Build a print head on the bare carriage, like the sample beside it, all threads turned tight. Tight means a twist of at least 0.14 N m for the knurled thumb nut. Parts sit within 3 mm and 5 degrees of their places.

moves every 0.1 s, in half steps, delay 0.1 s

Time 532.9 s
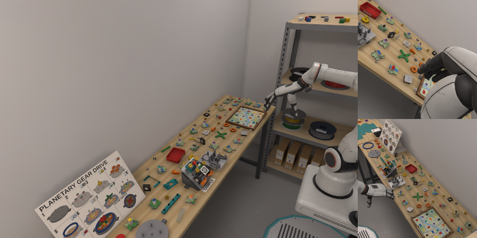C532 R637681539500600501418500557136t521485675i530648677m506649678r482650673l460647646e674604423

hold
Ri499500500m500498500
Ri497500500m500473498r500485502l500497502
Ri494500500m501437479r501441491l502469509
Ri493500499m502423446r502416458l509424494
Rm503445439r503430424l511414454
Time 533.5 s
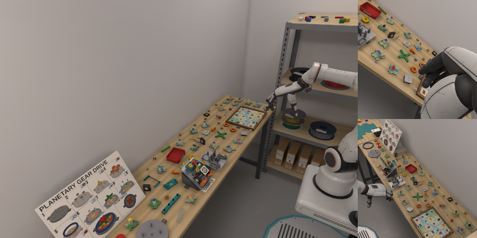C532 R637681539500600501418500557110t521484675i524647677m507584654r483589661l464609655e674604423

Rm502477457r501468434l507445436
Rm501495483r501494466l501486451
Rm500498491r501500492l499502478
Ri499501500m500500493r501500497l501501492
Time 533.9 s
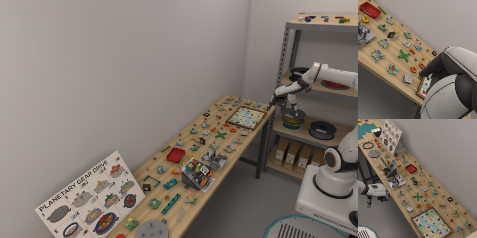C532 R637681539500600501418500557097t521484675i522643678m509562610r485556596l469555589e674604423

R498504506500504500500t500506501i500496500l501500496
R495510513501510498500t500511501i500490500l501500498
R488520521501518498500t500513501i500488500
R482530530503526497500t500513500i500489500
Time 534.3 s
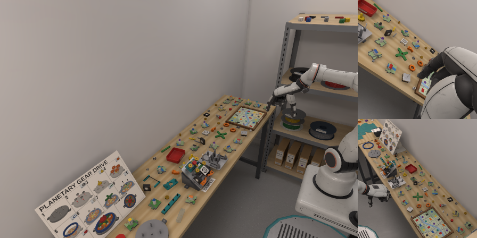C532 R636683542501600501422500563081t522495677i522633678m509562605r486557594l470555585e675603424

R478536535505530498500t500512500i500488500
R472538534505530498500t500512500i500488500
R471538532506532496500t500513500i500489500
R468538529506532496500t500512500i500488500
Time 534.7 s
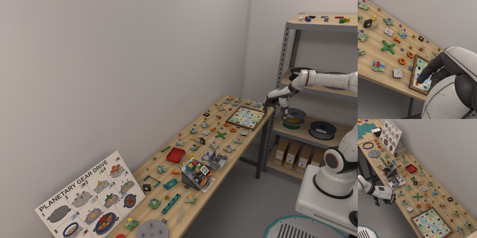C532 R631691550504600502439501579059t522510677i522619678m509562605r486557594l470555585e677603429

R465538525506530496500t500511500i500488500
R466538523506528496500t500510500i500488500
R466536523503528497500t500510500i500495500
R464534521503528497500t500503500i500499500
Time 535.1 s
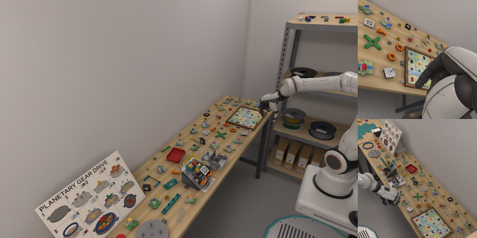C532 R623700556507600502458501591038t522524677i522605678m509562605r486557594l470555585e676601437

R464534521504526495500t500504500i500493499m500500499r500501499l500500499
R464534523504528495500t500501500i500497500m500500501r500501500
R462536526503530497500m500500501
R462538528504530495500t500511499i500491499m500500498r500500498l501501498
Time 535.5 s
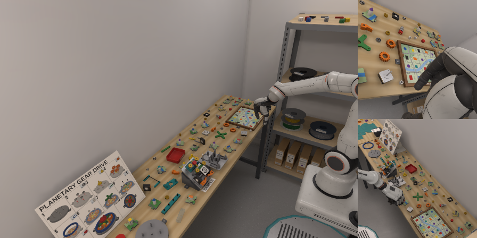C532 R615708561510599501479501598034t522527677i522602678m509562605r486557593l469555584e670601449

R463538529504530495500t500503500i500501500m500501500r500500501l501500500
R465536532504530495500t500505499i500497499r500499500
R468534533501530496500t499497500i499505500m500500502r500500502
R471532532501530496500t500498500i499503500
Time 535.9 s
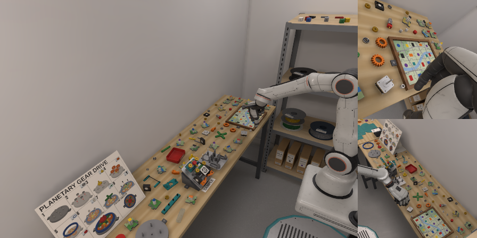C532 R607716568514599499503500600027t522532676i522600677m509562605r486557593l470555584e659604463

R476530530501526496500
R479528526501524496500
R483526522501522496500
R490524515501518498500
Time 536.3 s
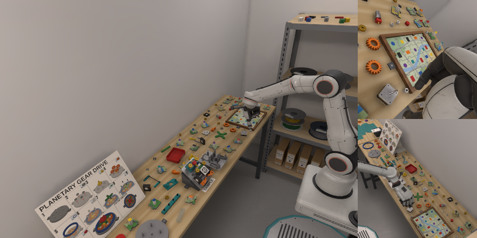C532 R602723574516599496522500597031t521530676i521603678m509562606r486557594l470555584e648609473

R494520511501514498500
R499510504501508498500
R500502500
hold
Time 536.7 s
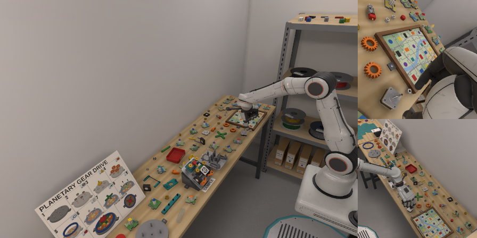C532 R601726575517598495529500596031t521530676i521603678m509562606r486557594l470555584e645612477

hold
hold
hold
R503496497
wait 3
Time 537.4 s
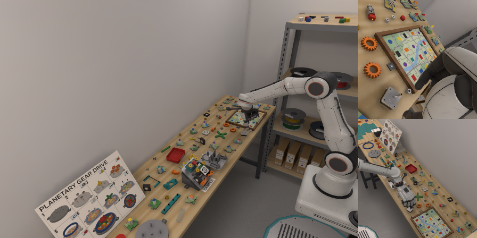C532 R601726575517598495529500596031t521530676i521603678m509562606r486557594l470555584e645612476

R498522506
R496546511499498502500
R497564507
R499564502
